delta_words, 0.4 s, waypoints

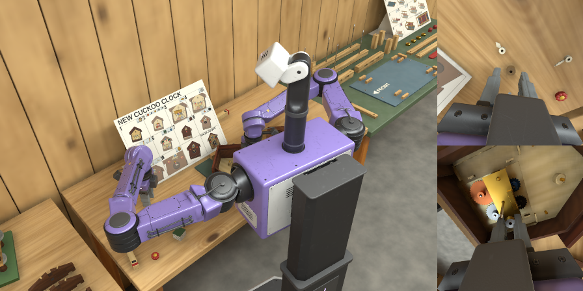R 81 1121 1216, 0 100 0, -53 0 85, 17. L -314 1137 1062, 0 100 0, -13 0 -99, 34. Base. Camera 2031, -3 64 77, 100 5 0

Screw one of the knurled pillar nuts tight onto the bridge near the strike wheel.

R right 0 ccw 60 open 15 L right 0 B500500500
